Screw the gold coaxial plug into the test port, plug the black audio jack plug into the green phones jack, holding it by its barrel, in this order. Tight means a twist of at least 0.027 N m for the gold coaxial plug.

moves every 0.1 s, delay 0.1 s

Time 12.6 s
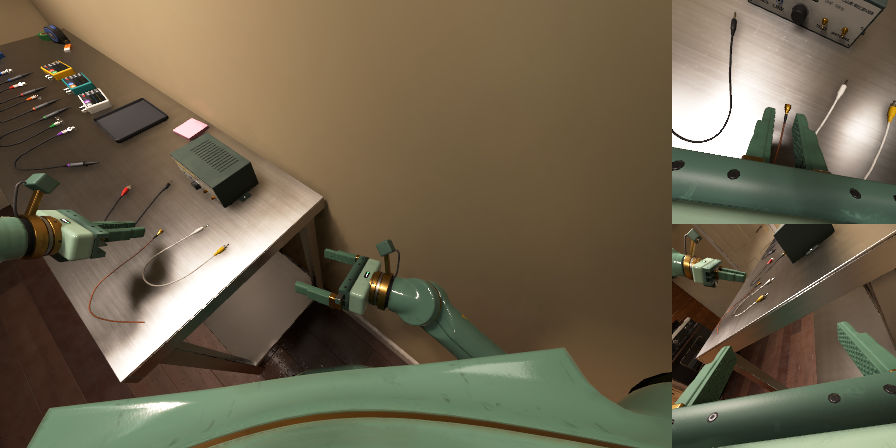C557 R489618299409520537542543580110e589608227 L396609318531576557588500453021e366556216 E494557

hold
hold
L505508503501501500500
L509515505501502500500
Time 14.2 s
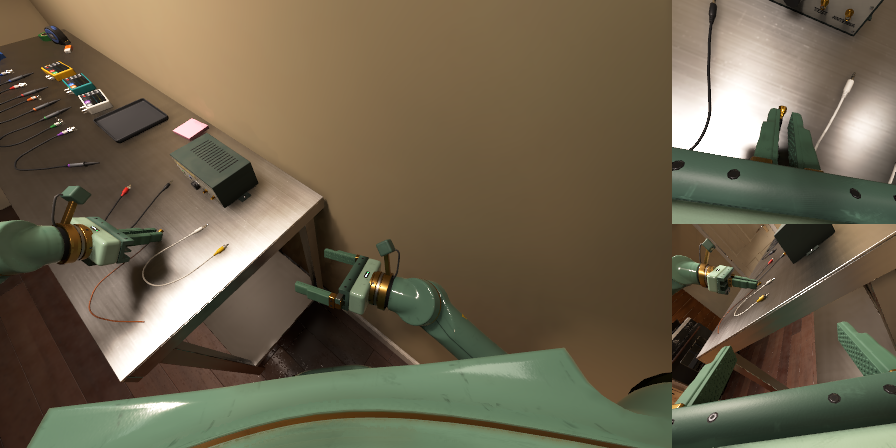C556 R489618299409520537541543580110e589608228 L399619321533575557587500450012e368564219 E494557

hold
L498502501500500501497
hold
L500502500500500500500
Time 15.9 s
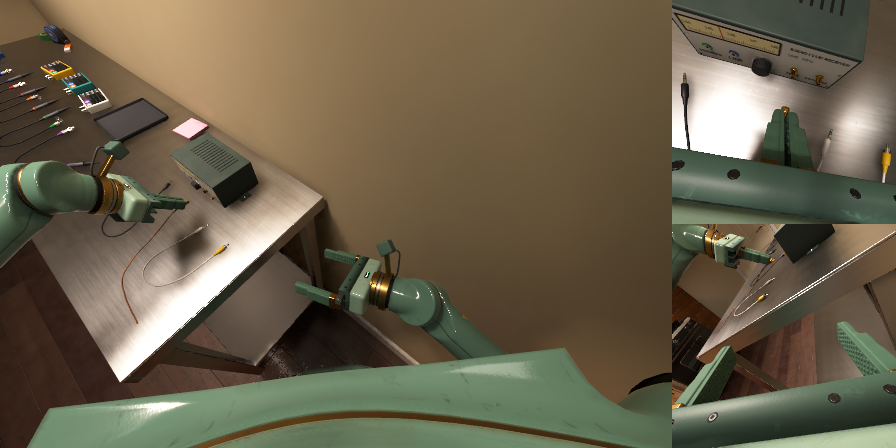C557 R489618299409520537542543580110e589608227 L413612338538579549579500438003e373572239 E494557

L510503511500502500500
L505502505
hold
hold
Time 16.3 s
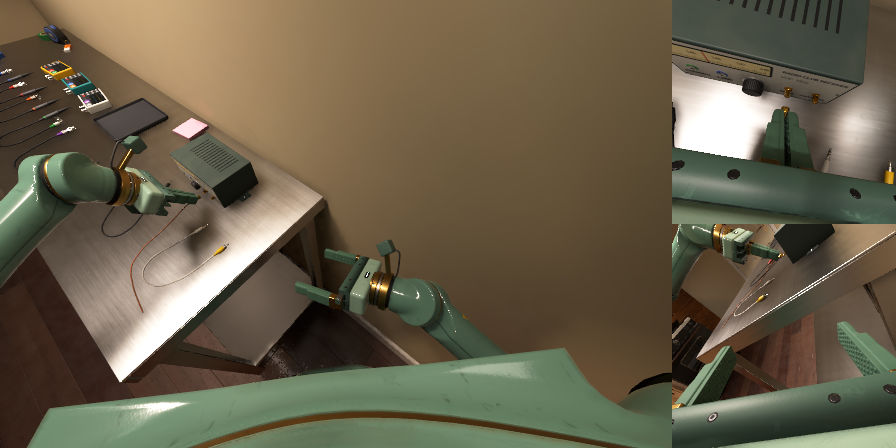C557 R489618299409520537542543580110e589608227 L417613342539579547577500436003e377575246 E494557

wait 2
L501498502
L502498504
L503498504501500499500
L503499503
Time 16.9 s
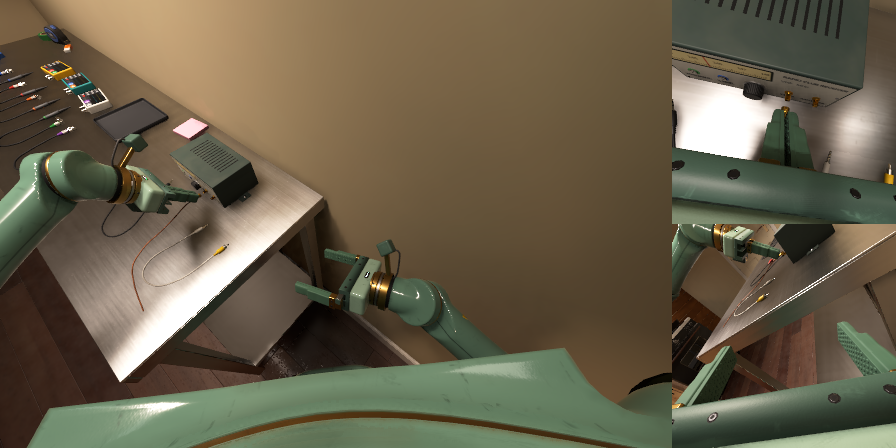C557 R489618299409520537542543580110e589608228 L417613343539579548577500436003e377575247 E494557

L501500501500500500500
L500500500
hold
hold
hold
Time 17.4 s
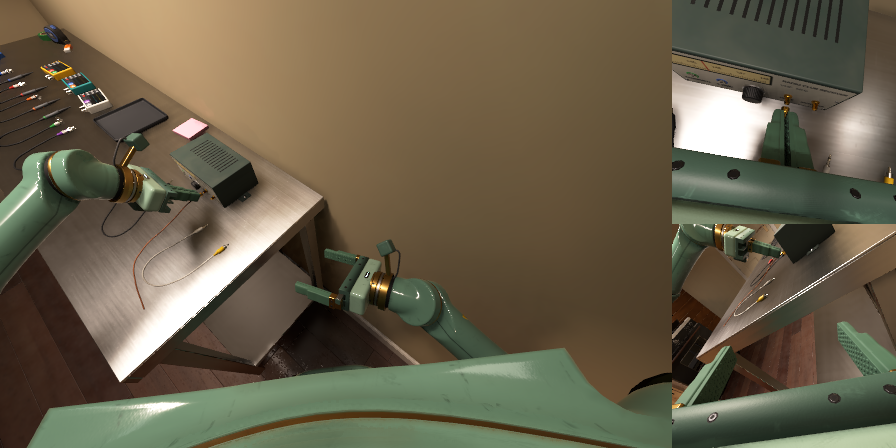C557 R489618299409520537542543580110e589608228 L418612344540578548577500436003e378575247 E494557

L501499501
L502499502
L503500502
L502500502
L502499502
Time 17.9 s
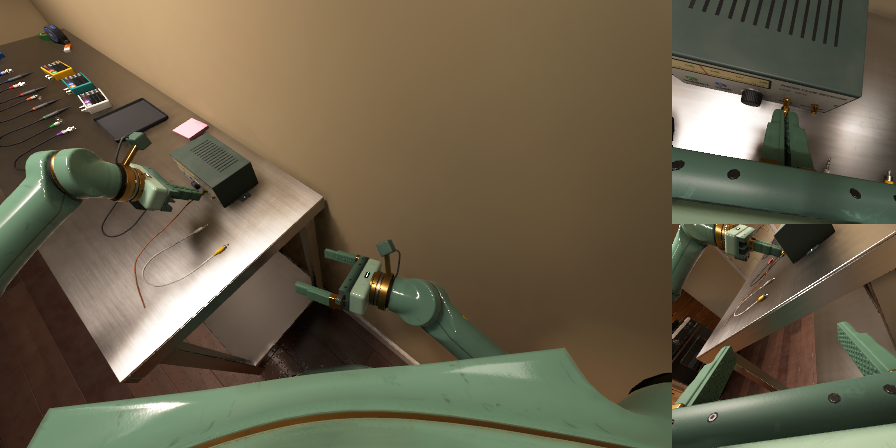C557 R489618299409520537542543580110e589608227 L418612344540578548577500436003e378576248 E494557

L502499502
hold
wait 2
L501500500500500500511
L501500500500500499500
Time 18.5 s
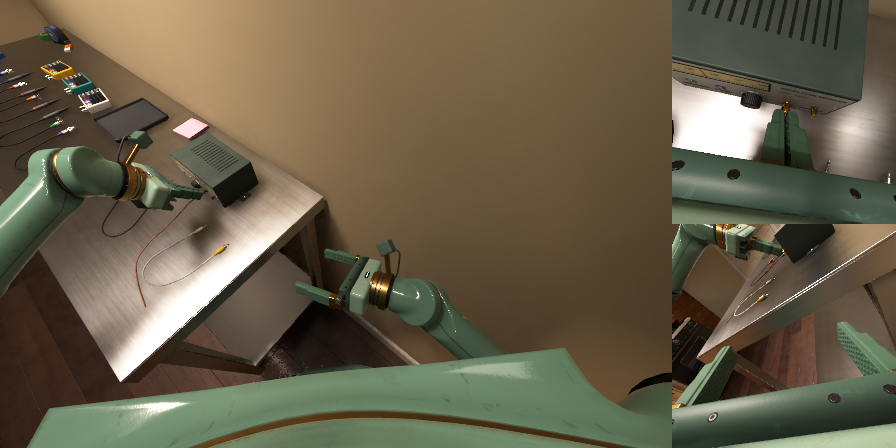C557 R489618299409520537542543580110e589608228 L419612345540579548577500436003e378576249 E494557

L502501500498500494500
L502502500495499489500
L502503501492499485500
L503503501490499481500
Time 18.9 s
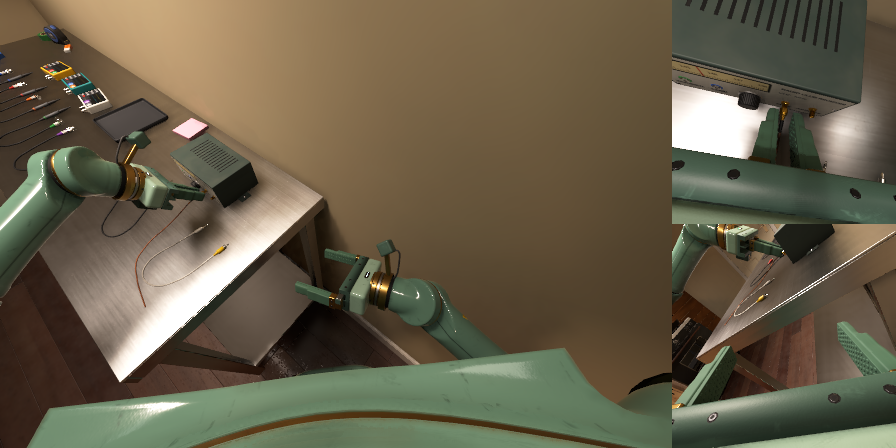C557 R489618299409520537542543580110e589608228 L419613345546577545577491437014e379577249 E494557

L504503501489498479500
L504502501490498480500
L503502501492499484500
L502501501494499488500
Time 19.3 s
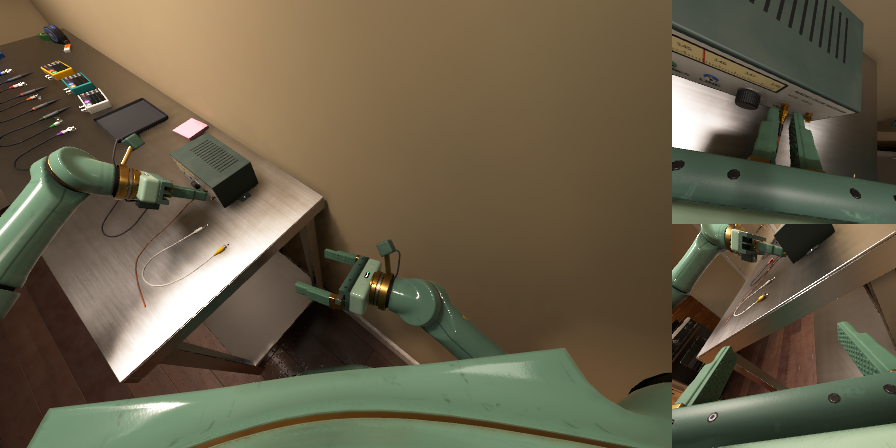C557 R489618299409520537542543580110e589608227 L421614346565567535571461442014e383579254 E494557

hold
L500500499499500498500
hold
hold
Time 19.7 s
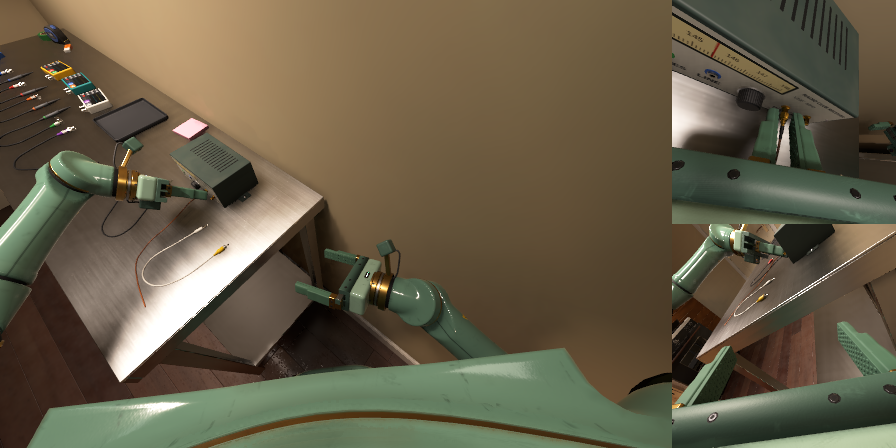C557 R489618299409520537542543580110e589608227 L421615346572561532567450445014e384579256 E494557

L500500500500500501495
L499500501500500502500
L500500501505500506497
L500500501511500513500
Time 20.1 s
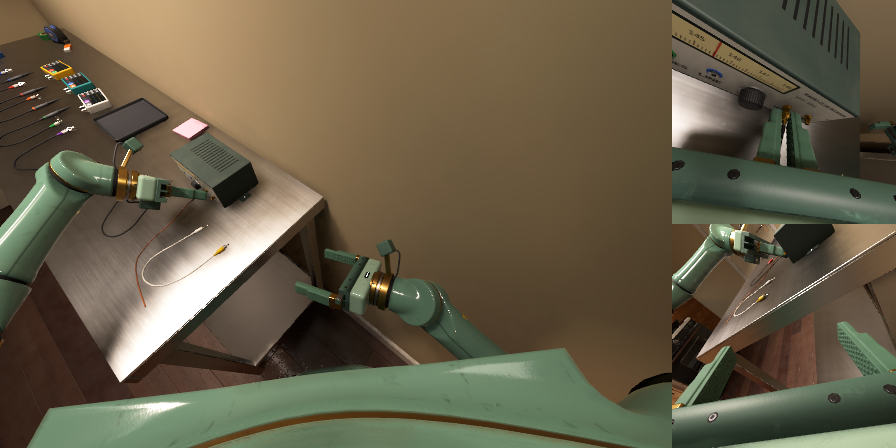C557 R489618299409520537542543580110e589608227 L421615346572562532567451445009e384579256 E494557

L499501501516500520500e494504482
L499501502519501524500
L499500502521501526500
L499500502522501526500
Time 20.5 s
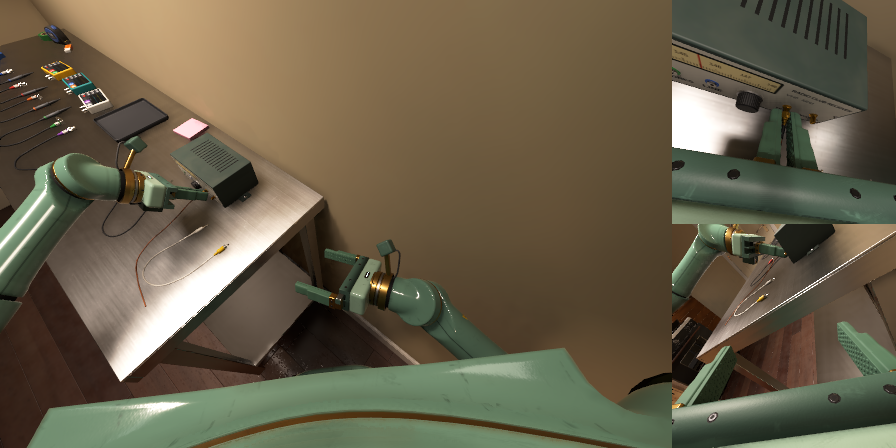C556 R489618299409520537541543580110e589608228 L420615347554570546576482438008e382580250 E494557

L499500502521501525500
L499499501520501525500
L500498501518501521500
L501498501514501516506
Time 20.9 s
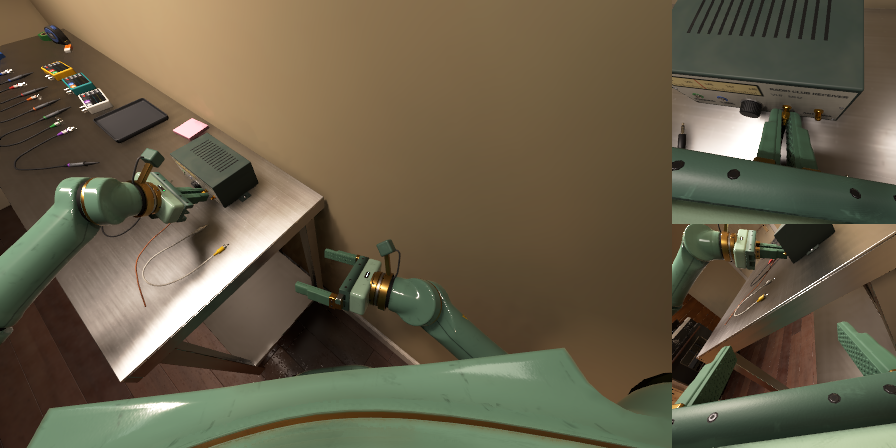C557 R489618299409520537541543580110e589608228 L420615347527568569574531440008e380581242 E494557

L501498500508501509500
hold
hold
L500501500498501498500
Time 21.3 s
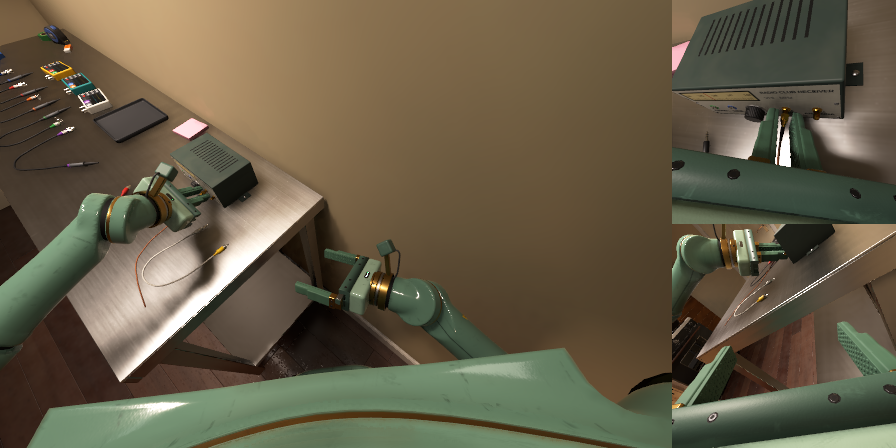C557 R489618299409520537541543580110e589608228 L420614347517561577567550445014e381584238 E494557

L500501499492500491500
L500501499485500482500
L500501499478500474500e498491517
L501501498474500469500
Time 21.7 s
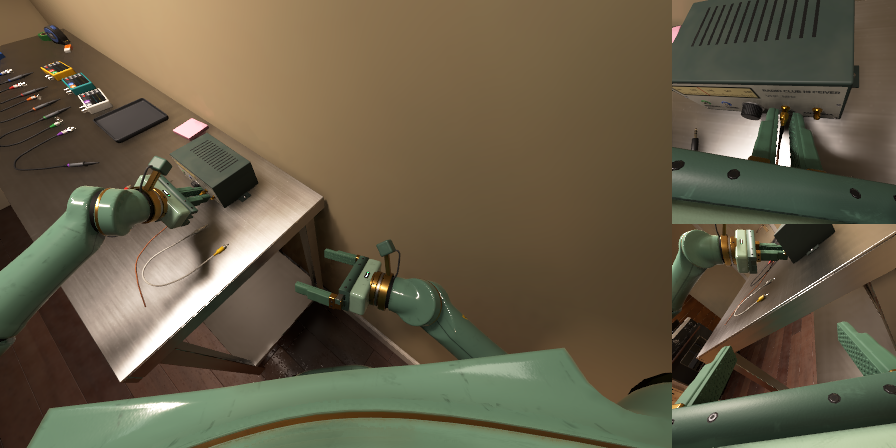C557 R489618299409520537541543580110e589608228 L420615347526566570572535440014e379581241 E494557

L503500498473500466500
L503498498473500467500
L503497498477500471500
L502498498482500477494
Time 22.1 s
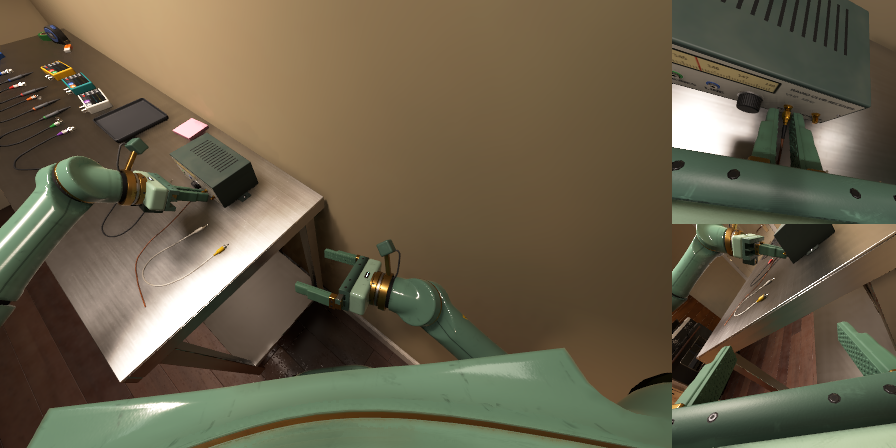C557 R489618299409520537542543580110e589608227 L420615347558569543575475438014e381579251 E494557

L501499499489500487500
L500499500496500496497
hold
L500500500501500502500
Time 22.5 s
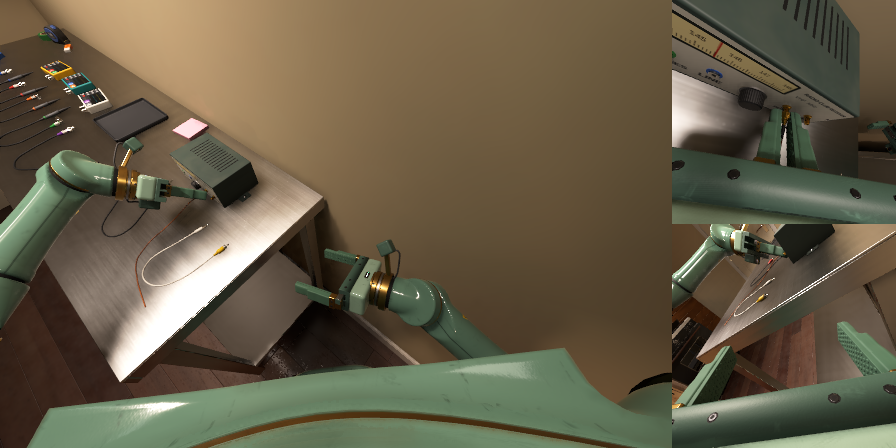C557 R489618299409520537542543580110e589608227 L421615346573561531566449445008e384578256 E494557

L500500500506500507500
L499500500511500513500
L499501501516500520500
L498501501519500524500e492503479
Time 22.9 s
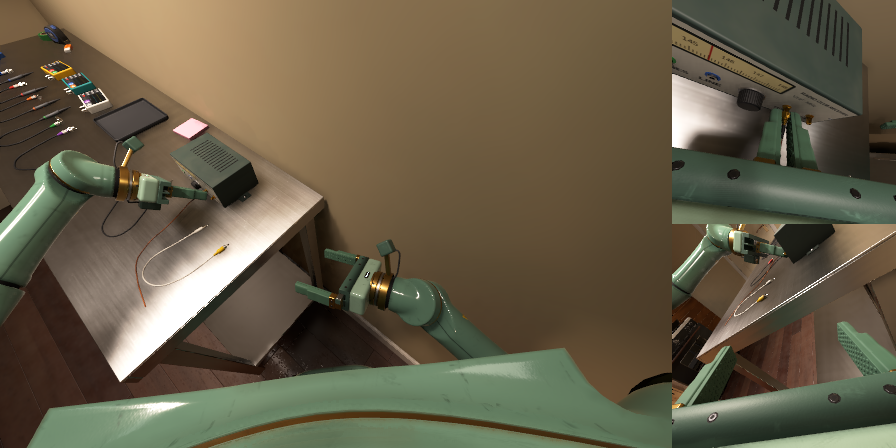C557 R489618299409520537541543580110e589608228 L421615346566565537571461441008e382579254 E494557

L498500501521500526500
L498500501521501526500
L499500501521501526500
L499499501521501525500
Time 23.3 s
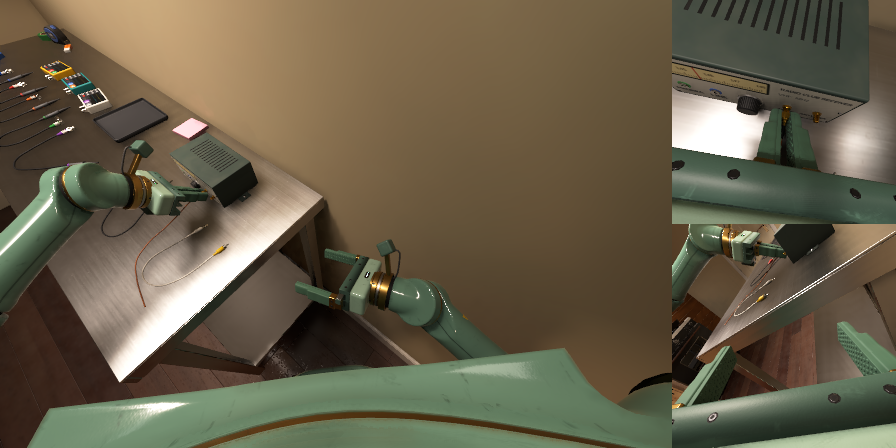C557 R489618299409520537541543580110e589608228 L420615347540571558577508437008e379579245 E494557

L500498501518502521500
L500498500513502516506
L501498500507501509500
L501500499501500501500
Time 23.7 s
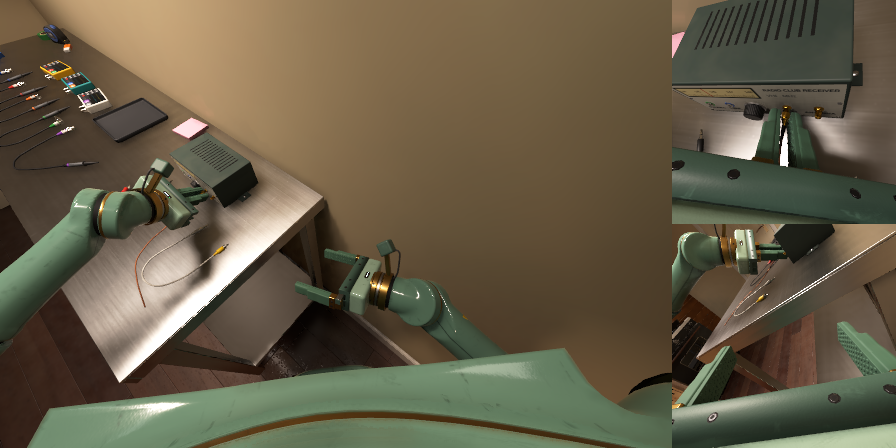C557 R489618299409520537541543580110e589608227 L420614347519562576568547444014e379582239 E494557

L501501499492500491500
L500502499484500481500
L500502499478500474500e498490516
L501501498475500469500
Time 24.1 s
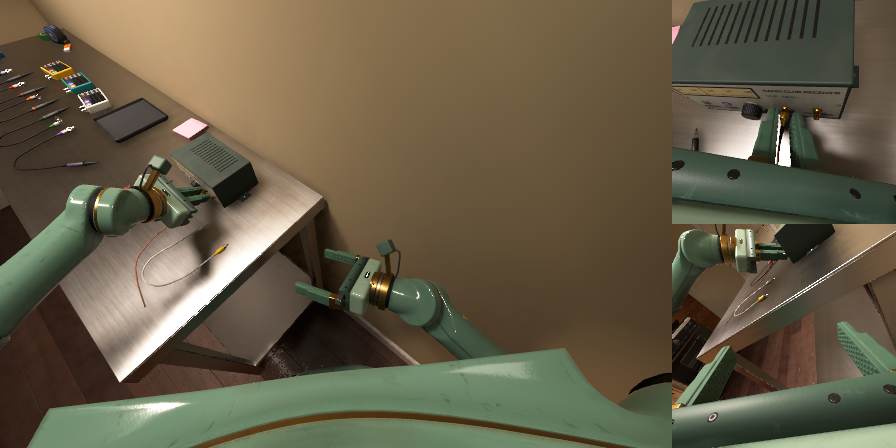C557 R489618299409520537542543580110e589608227 L420615347526567570572534440014e379580241 E494557

L503500498473500466500
L503499498473500467500
L503497498477500471500
L503497498482500477494
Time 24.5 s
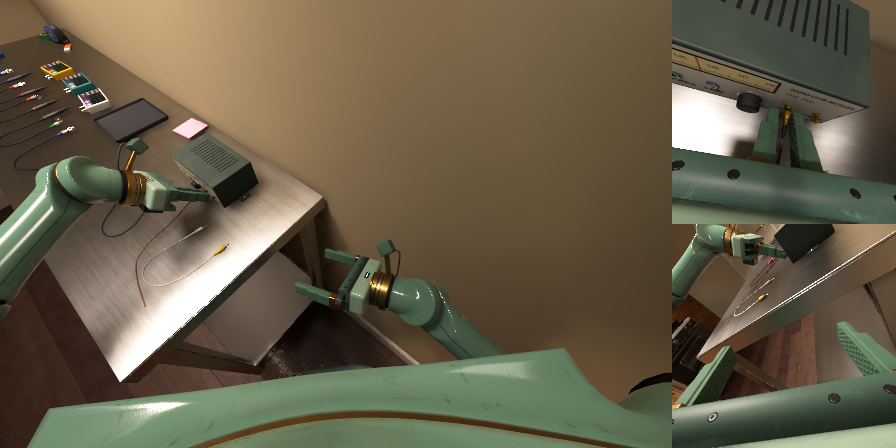C557 R489618299409520537542543580110e589608227 L420615347558569543575476439014e381578250 E494557

L501498499489500487500
L500499500496500496497
hold
L500500500501500501500
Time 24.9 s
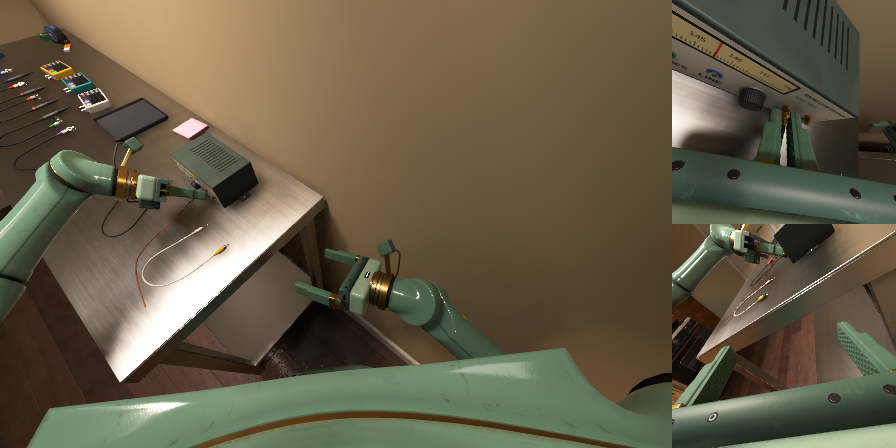C557 R489618299409520537542543580110e589608227 L421615346573561531566449445008e383578256 E494557

L500500500506500506500
L499500500511500513500
L499501501516500520500
L498501501519500525500e492502479
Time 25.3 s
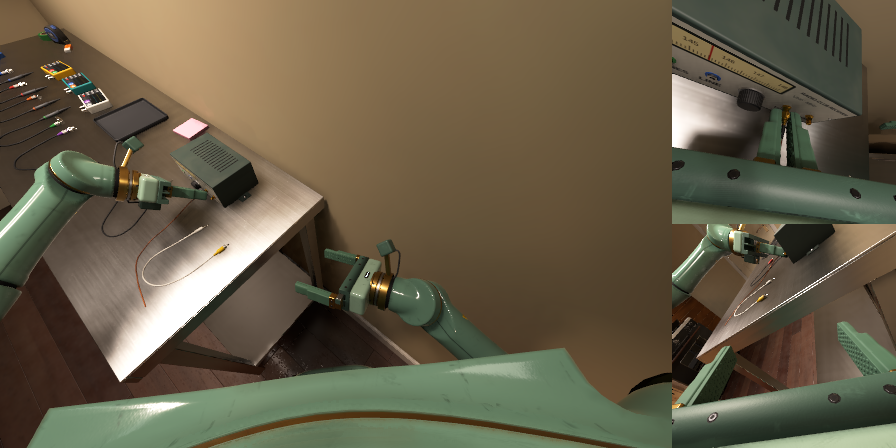C557 R489618299409520537541543580110e589608228 L421615346567565537571461441008e382578254 E494557

L498501501521500526500
L498500501521501526500
L499500501521501526500
L499499501521501525500
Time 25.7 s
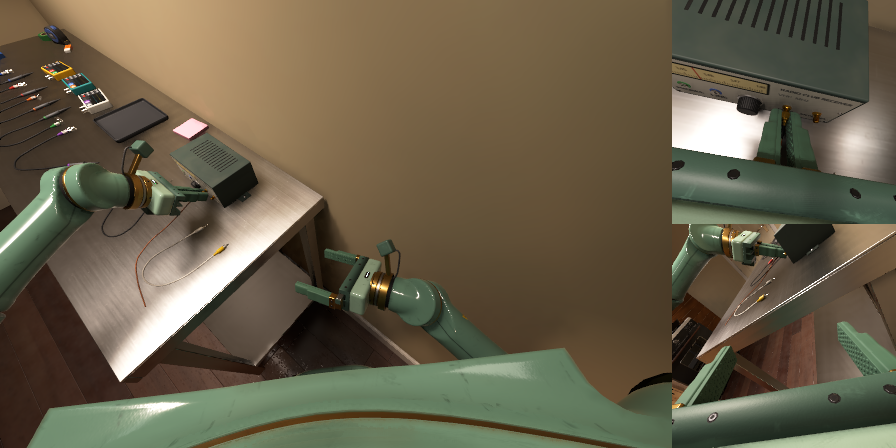C556 R489618299409520537541543580110e589608228 L420615347540571558577507437008e379578245 E494557

L500499501518502521500
L500498500513502516506
L501498500507501509500
hold
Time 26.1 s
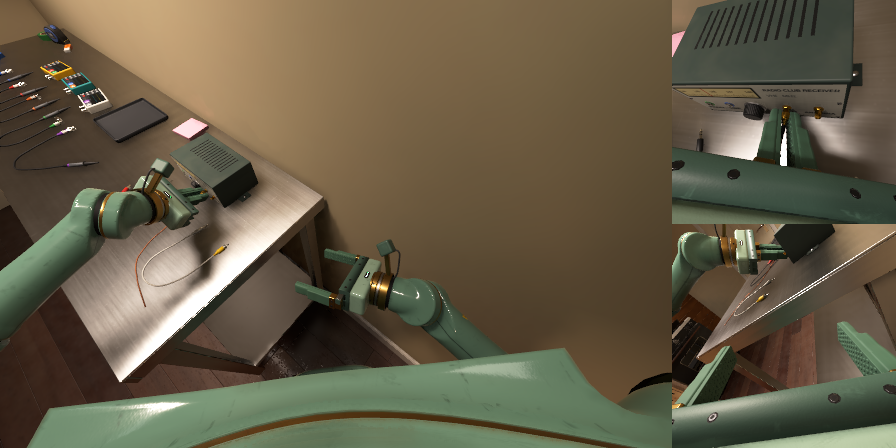C557 R489618299409520537541543580110e589608227 L420615347519563576568547444008e379581239 E494557

hold
L501499499
hold
R500500500
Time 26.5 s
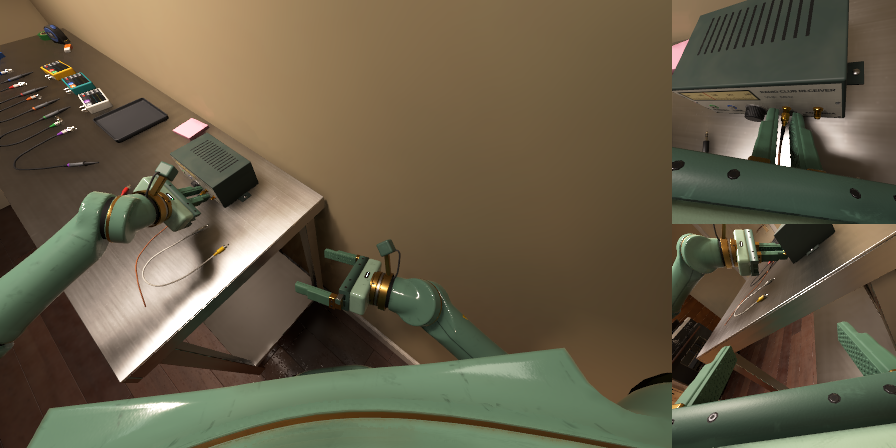C557 R489618299409520537542543580110e589608227 L420614347518561577567550445014e379581239 E494557

hold
L500500500
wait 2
L500501499493500491500
L500502499485500481500
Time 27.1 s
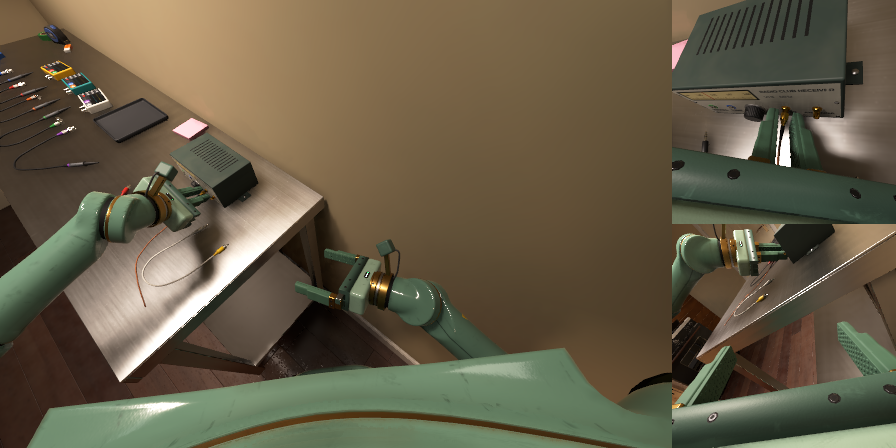C557 R489618299409520537541543580110e589608228 L420615347518562577567550445014e379581239 E494557

L500501499478499473500e497490516
L501501498474500469500
L503499498473500467500
L503498498473500467500
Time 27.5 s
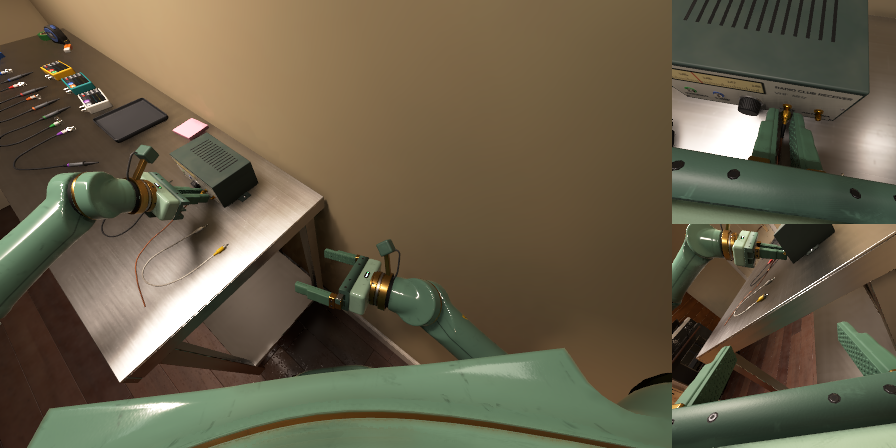C557 R489618299409520537542543580110e589608227 L420616347541571557577507437014e378578245 E494557

L503498498477500471500
L502497499482500477494
L501498499489500487500
L500499500496500495497
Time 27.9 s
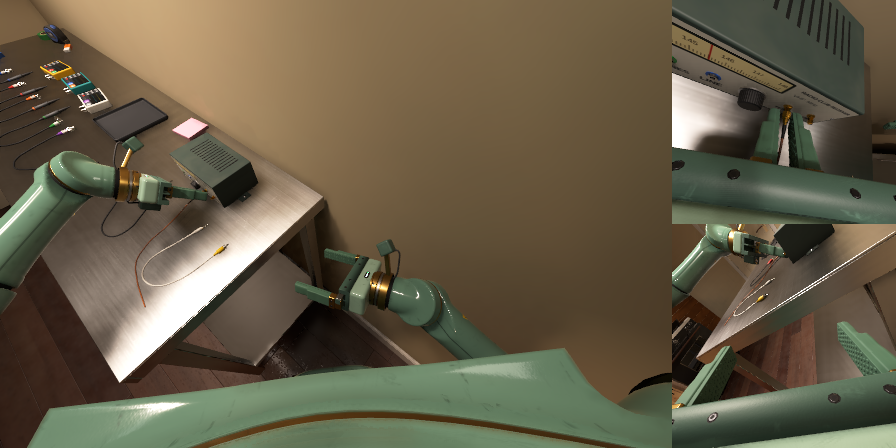C557 R489618299409520537542543580110e589608227 L421615346570563534569455443009e382577255 E494557

L500499500
L500499500502500502500
L500499500506500507500
L499500501511500513500
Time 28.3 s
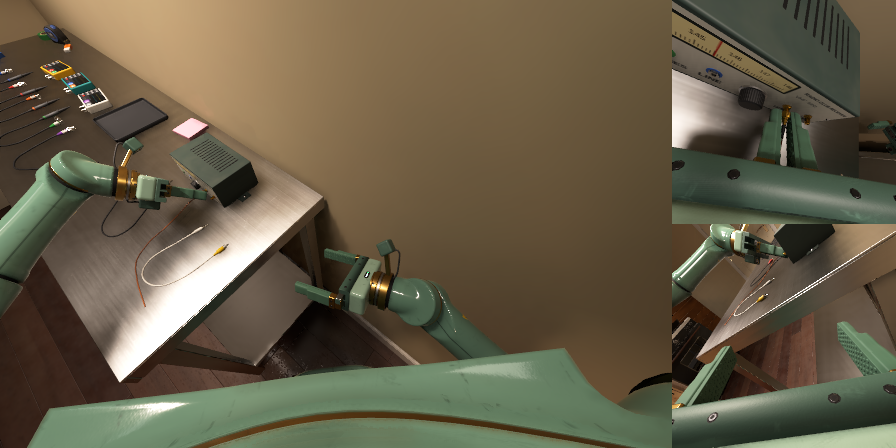C557 R489618299409520537542543580110e589608227 L421615346572561532567450444008e383577256 E494557

L498500501516500520500
L498500501520500524500e492501479
L498500501521500526500
L498500501521501526500
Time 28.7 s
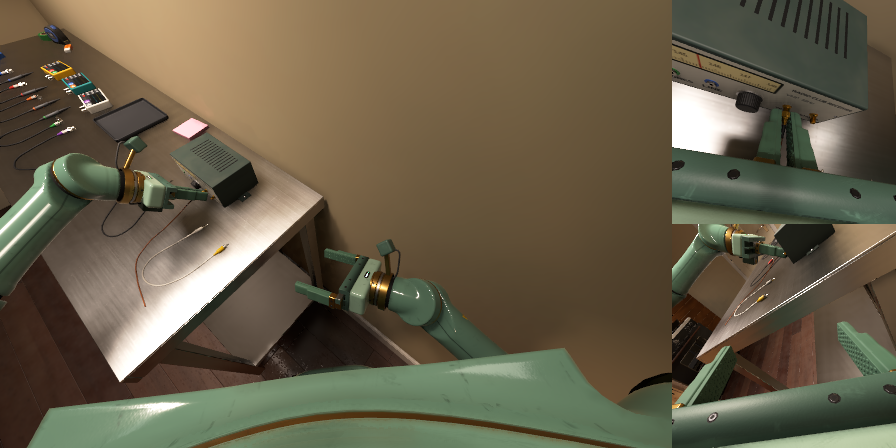C557 R489618299409520537541543580110e589608228 L420615347554570546576482438008e379577249 E494557

L498500501521501526500
L499499501521501525500
L499498501518501521500
L500498500514502516506
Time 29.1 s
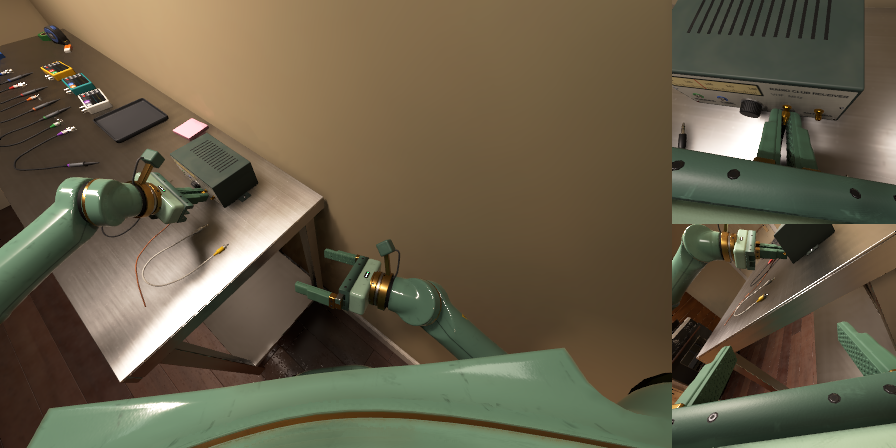C557 R489618299409520537541543580110e589608228 L420615347527567569574532440008e377578242 E494557

L501498500507501509500
L501500499
hold
L500501500499501498500
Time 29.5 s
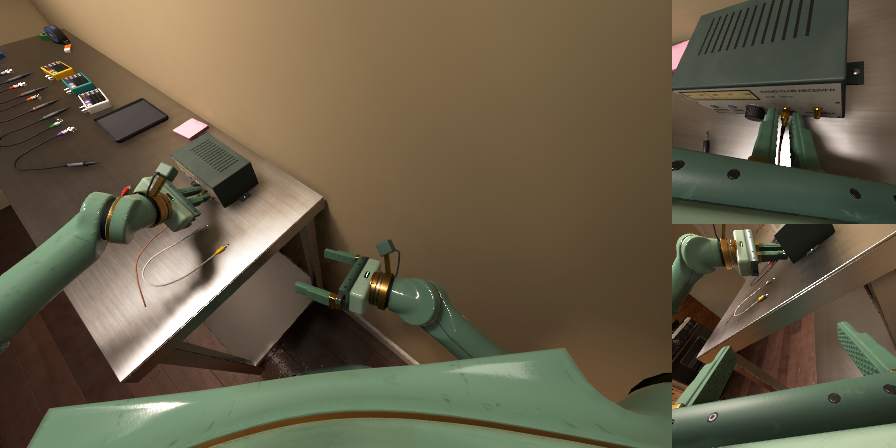C557 R489618299409520537541543580110e589608228 L420615347517561577567550445014e378580240 E494557

L500501499493500490500
L500501499485500482500
L501502498478500474500e498490516
L502501498474500469500
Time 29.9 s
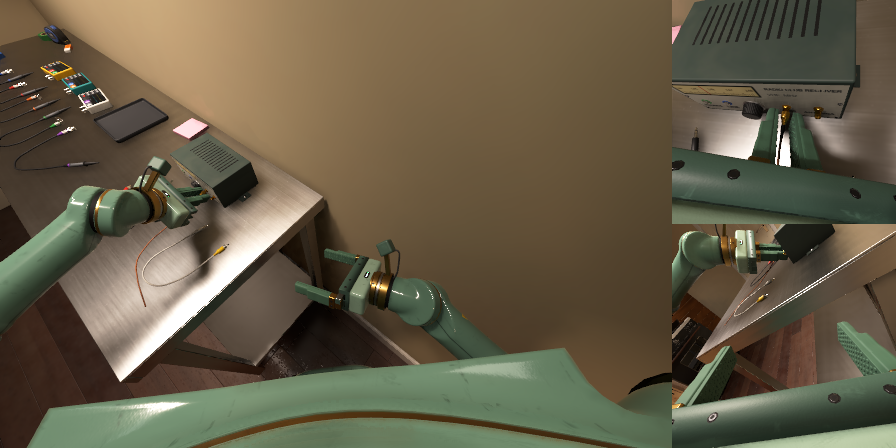C557 R489618299409520537542543580110e589608228 L420615347526566570572535440014e377578242 E494557

L503499498472500466500
L503498498473500467500
L503498498477500471500
L502497498482500477494
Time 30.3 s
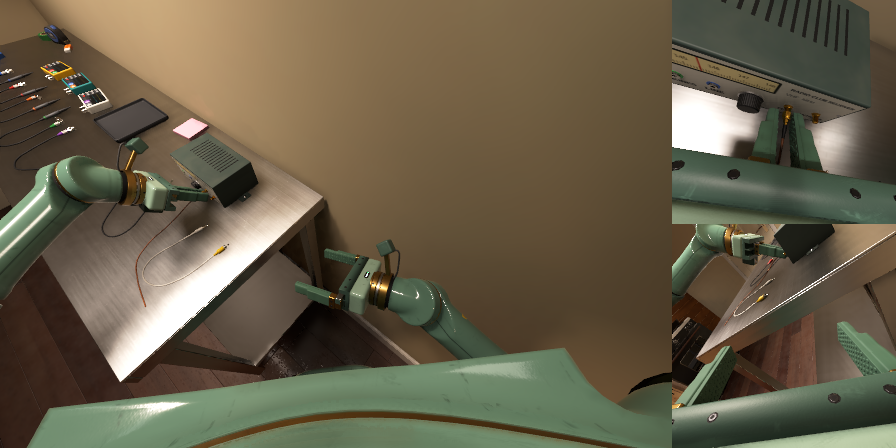C557 R489618299409520537542543580110e589608228 L420616347558569543575475439014e379576251 E494557

L502498498489500487500
L500499500496500496497
hold
L500499500502500502500
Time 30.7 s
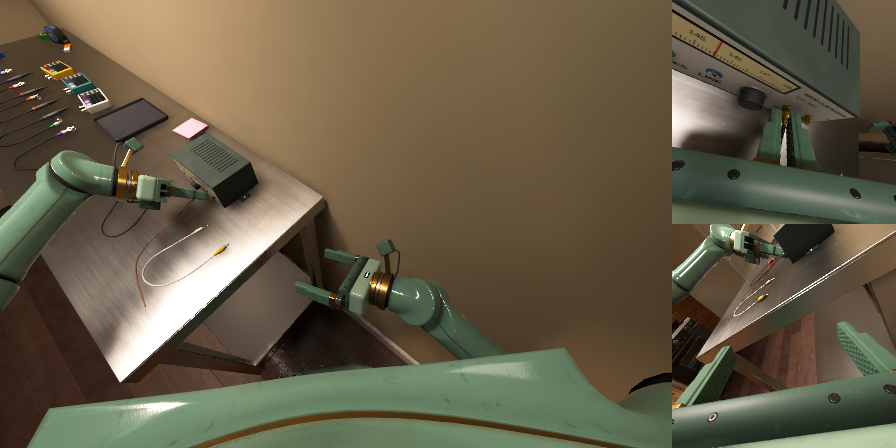C557 R489618299409520537542543580110e589608227 L421615346573561531566449445008e382576256 E494557

L500499500506500507500
L499500500511500513500
L498500501516500519500
L498500501520500524500e491501480
